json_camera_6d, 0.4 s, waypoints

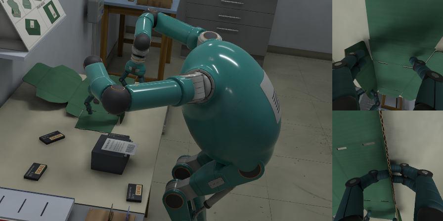R -159 -87 2137, -25 84 47, 94 33 -8, 0, tips 0 -5 128, 12 9 131, -12 13 127. L -247 2 1947, 9 73 68, -99 0 13, 99, tips 0 59 146, 12 -58 147, -12 -57 147. Base. Camera 972, 11 -88 -46
{"right": {"position": [-0.159, -0.087, 2.137], "rotation": [0.223, -0.426, 0.877, 0.942, 0.325, -0.082], "gripper": 0.000, "thumb": [0.000, -0.005, 0.128], "index": [0.012, 0.009, 0.131], "middle": [-0.012, 0.013, 0.127]}, "left": {"position": [-0.247, 0.002, 1.947], "rotation": [-0.093, 0.683, -0.724, -0.992, 0.001, 0.128], "gripper": 0.099, "thumb": [0.000, 0.059, 0.146], "index": [0.012, -0.058, 0.147], "middle": [-0.012, -0.057, 0.147]}, "base": [0.000, 0.000, 0.000]}

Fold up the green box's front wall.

{"right": {"position": [-0.159, -0.082, 2.139], "rotation": [0.225, -0.426, 0.876, 0.944, 0.319, -0.087], "gripper": 0.000, "thumb": [0.000, 0.007, 0.120], "index": [0.012, -0.005, 0.123], "middle": [-0.012, 0.005, 0.124]}, "left": {"position": [-0.203, -0.001, 1.964], "rotation": [-0.095, 0.683, -0.724, -0.991, 0.004, 0.133], "gripper": 0.100, "thumb": [0.000, 0.059, 0.146], "index": [0.012, -0.058, 0.147], "middle": [-0.012, -0.058, 0.147]}, "base": [0.000, 0.000, 0.000]}
